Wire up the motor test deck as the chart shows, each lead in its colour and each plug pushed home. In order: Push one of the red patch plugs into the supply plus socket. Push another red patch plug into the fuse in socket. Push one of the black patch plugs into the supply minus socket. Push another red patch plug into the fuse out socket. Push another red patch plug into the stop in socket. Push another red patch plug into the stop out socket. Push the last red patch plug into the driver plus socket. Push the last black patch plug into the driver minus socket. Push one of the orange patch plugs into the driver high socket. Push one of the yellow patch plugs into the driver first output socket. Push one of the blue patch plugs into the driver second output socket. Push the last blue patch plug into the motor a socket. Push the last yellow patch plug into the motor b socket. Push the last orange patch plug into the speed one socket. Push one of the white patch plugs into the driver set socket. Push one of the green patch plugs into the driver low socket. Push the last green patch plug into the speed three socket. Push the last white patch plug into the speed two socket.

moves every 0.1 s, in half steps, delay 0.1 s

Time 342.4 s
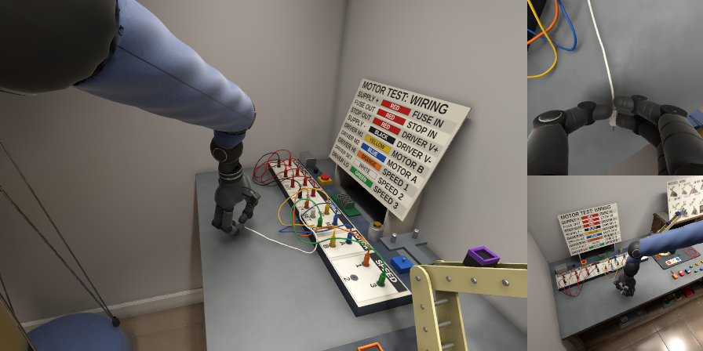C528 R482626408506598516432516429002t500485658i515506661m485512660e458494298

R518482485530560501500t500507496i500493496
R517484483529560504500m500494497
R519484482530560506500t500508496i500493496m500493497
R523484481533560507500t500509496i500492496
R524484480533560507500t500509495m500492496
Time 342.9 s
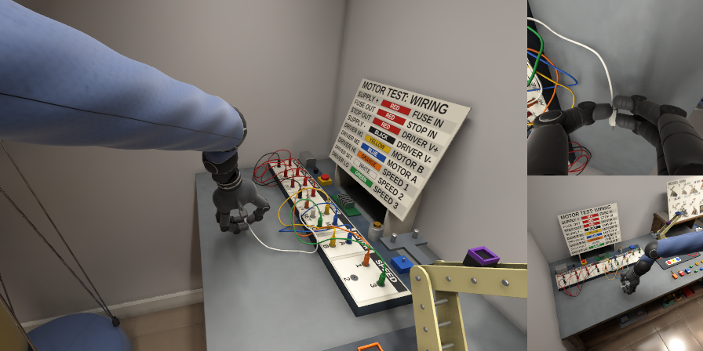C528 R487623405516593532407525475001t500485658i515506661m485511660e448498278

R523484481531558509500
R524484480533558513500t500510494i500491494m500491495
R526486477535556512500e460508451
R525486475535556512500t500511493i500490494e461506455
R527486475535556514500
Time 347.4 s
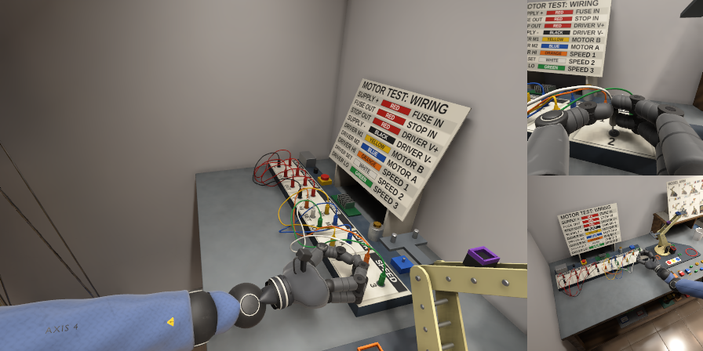C528 R552615359591501541541500409000t500486660i515503660m485511661e395555273

R494508502
R496504501
Rt500515490i500489493m500487492
R498500501t500517489i500488492m500485491
Rt500518488i500486491m500484491
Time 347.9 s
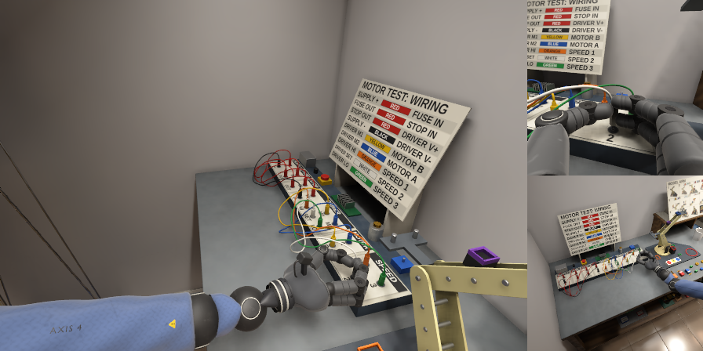C528 R552617359591501540540500409000t500486660i515503661m485511661e394556274

hold
R496504501
R499510503
R499514503
R498514501
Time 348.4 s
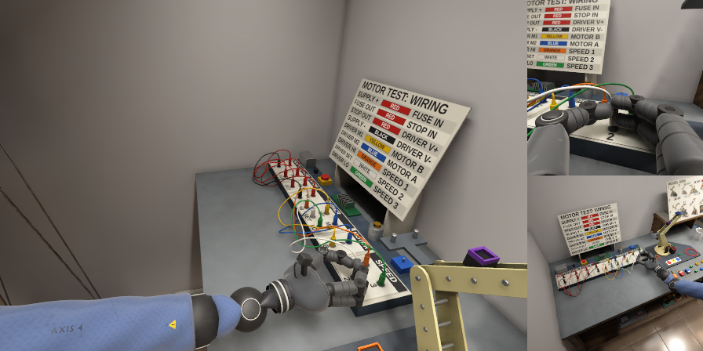C528 R552617359591501540540500409000t500486660i515503660m485511661e394557275

R496518501
R496522501
R496526501
R496530501
R497524503
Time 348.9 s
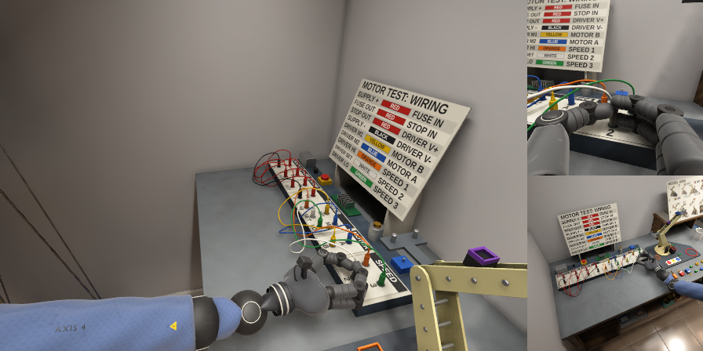C528 R552620359591501540540500409000t500486660i515503660m485511661e395558277

hold
hold
R496512501e503500503
R496500501500500500500i500487492e504496499
R497498503t500513491i500494494m500490493
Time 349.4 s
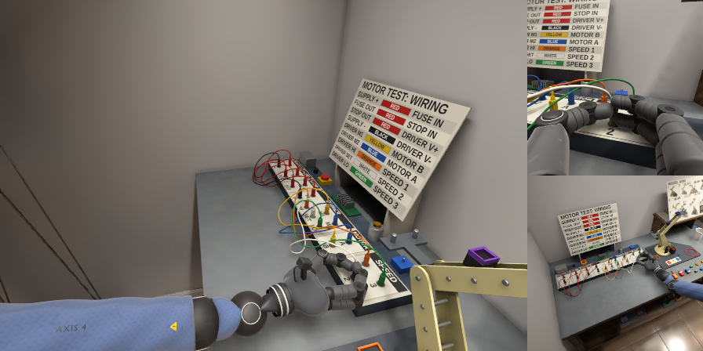C528 R552620359591501540540500409000t500486660i515503660m485511661e395558277

R497496503t500502497i500507498m500500497
R497494503t500494500i500515500m500507499
R496492501t500493500i500513500m500508499
R489482498t500492501i500512501m500508500
R480472493t500498499i500504500m500503500
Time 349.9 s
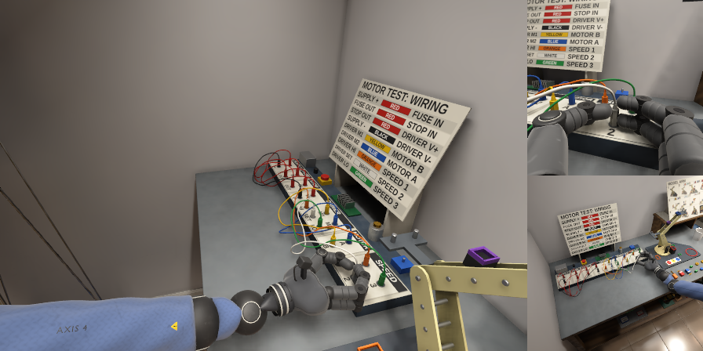C528 R552619359591501540540500409010t500482659i515514660m485516660e395557276

R470462488t500498499i500503500m500502500
R465456488
R461456487t500499500
R465456488e486478458
R476472494e494484474
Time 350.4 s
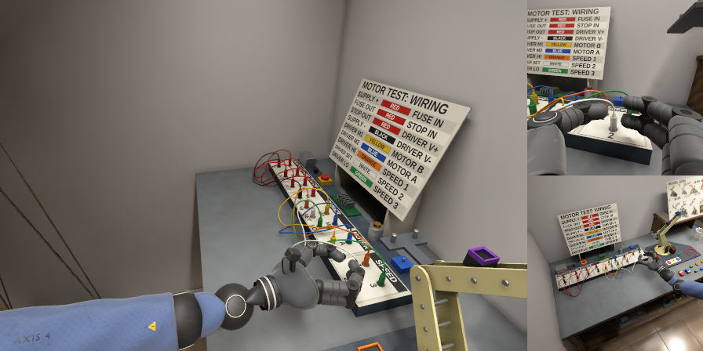C528 R546612357592501540540500408019t500478658i515520660m485520660e390553266

R491486499
hold
hold
hold
hold
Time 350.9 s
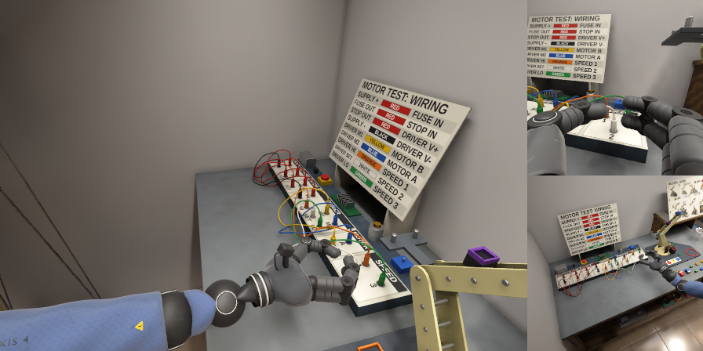C528 R542607355591500540540500409019t500478658i515520660m485520660e389551262

R496496500
hold
R497496499
hold
hold
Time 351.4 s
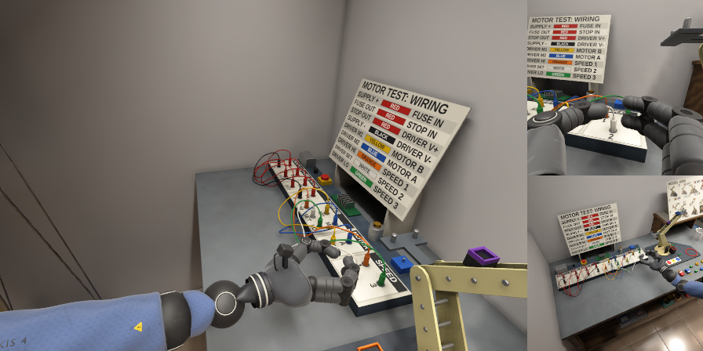C528 R542607355591500540540500409019t500478658i515520660m485520660e389550262

hold
R474488504498500501500t500492500i500509500m500508500
R449478507498502505500t500485503i500517504m500517504
R422470519495504510500t500482508i500518508m500518508
R407468538494504513500t500486509i500513508m500513508e470476456
R400470551495502515500i500507505m500507505e474480465
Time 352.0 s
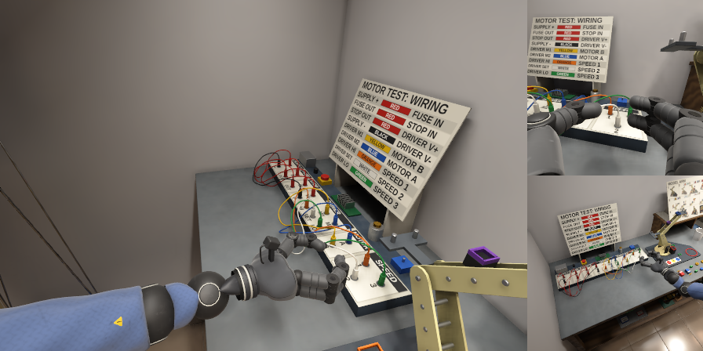C528 R535605355592503539539500408039t500469660i515530662m485530662e384548256

R402474562495502515500e474490478
R402476568494504513500t500497502e472502489
R403478570494504513500t500500499e474512499
R405480571495502515500t500501499e474518506
R407480570495502515500e475524514
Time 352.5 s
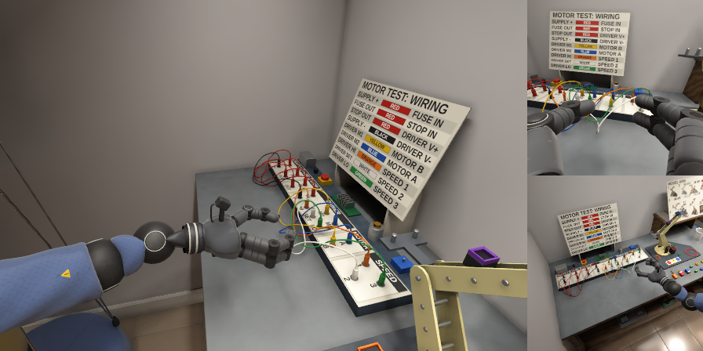C528 R507599371592519535536500407061t500456669i515540669m485540669e377546250

R409480569495504515500e476528522
R412480566493504516500e476532526
R429482549495504515500e481526522
R446484532496504512500e486518514
R468488517497502508500
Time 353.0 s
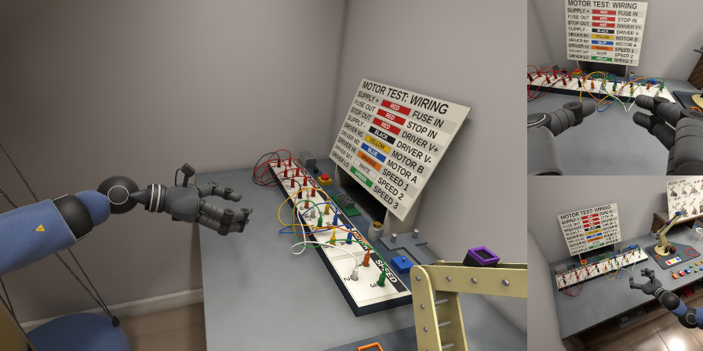C528 R485594386589534531533500406059t500458668i515540669m485540669e370554256

hold
hold
hold
hold
hold
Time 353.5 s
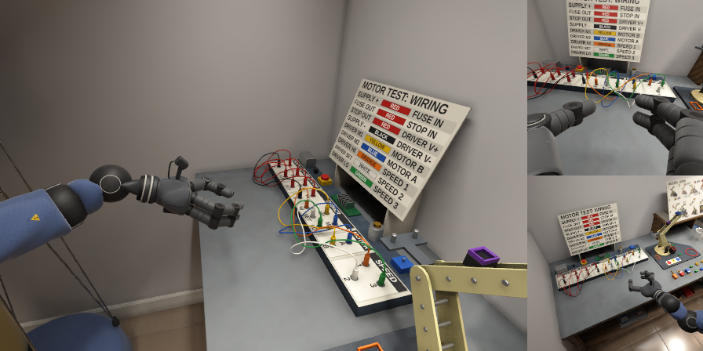C528 R481593388588537530532500405059t500458668i515540669m485540669e369555257

hold
R499498503
hold
hold
hold
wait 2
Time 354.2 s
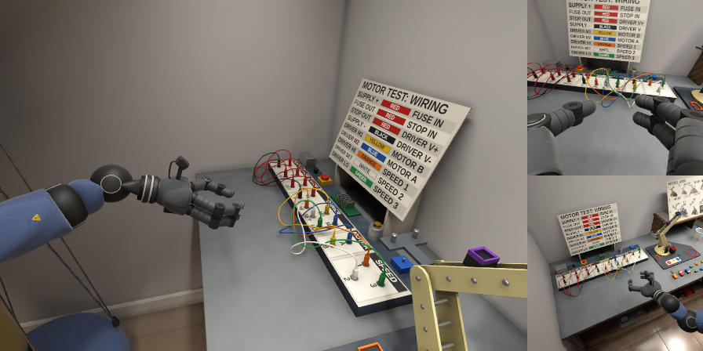C528 R481594388588537530532500405059t500458668i515540669m485540669e369555257

hold
hold
hold
hold
hold
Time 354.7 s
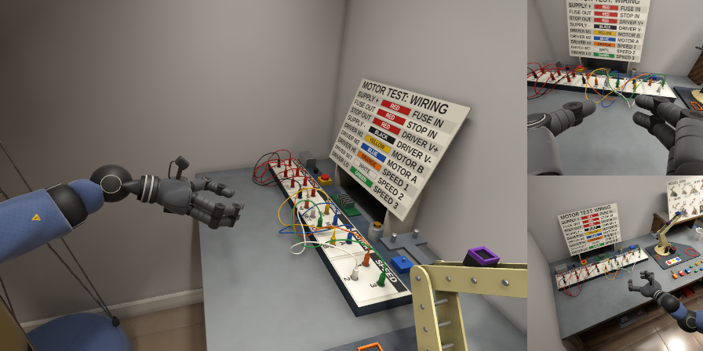C528 R481594388588537530532500405059t500458668i515540669m485540669e369555257

done
